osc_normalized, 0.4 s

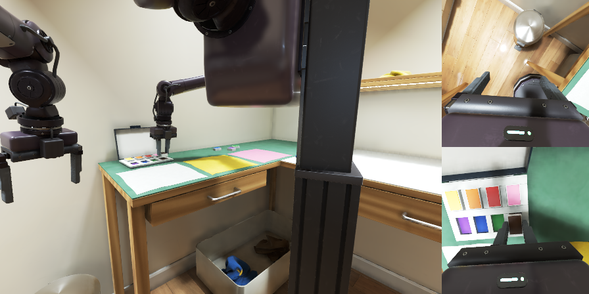R 557 -226 844, 16 -7 -98, -35 -93 1, 29. L 434 280 872, 18 0 -98, 0 -100 0, 110. Base. Camera -93 490 1031, 43 -89 -17, -90 -44 0

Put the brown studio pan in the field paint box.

[-0.003, -0.007, -0.024, 0.011, -0.006, 0.000, 0.57, 0.000, 0.000, 0.000, 0.000, 0.000, 0.000, -1.00, 0.000, 0.000, 0.000]
